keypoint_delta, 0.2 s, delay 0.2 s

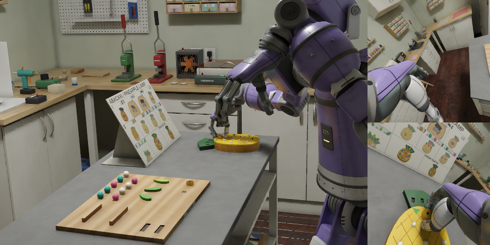R 126 658 2218, 2 100 1, -82 1 57, 30, tips 15 24 125, 24 69 125, 7 69 125, -10 41 66. L 118 288 1125, 0 100 0, 93 0 37, 96, tips 15 12 123, 21 -106 124, 4 -106 125, -13 -107 122. Base. Camera 1569, -1 26 97, 100 4 0

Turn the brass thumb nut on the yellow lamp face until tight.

R500500502511500521484500476t500500499i500500500m500500500r500500501 L500500500 B500500500
